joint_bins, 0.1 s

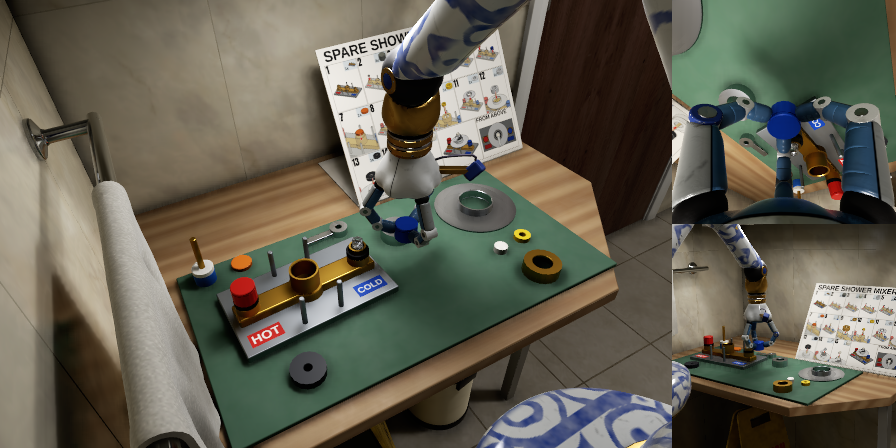R joints 9 33 6 103 -5 43 -114, 525 -37 86, 1 0 -100, -41 91 -1, 29, tips 0 -23 132, 20 11 132, -19 11 132. Torso joints 525. Camera 76 300 566, 69 -34 -64, -48 -87 -6

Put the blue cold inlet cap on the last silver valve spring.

130 129 138 123 121 133 103 25 128 128 128 128 128 128 128 128 128 128
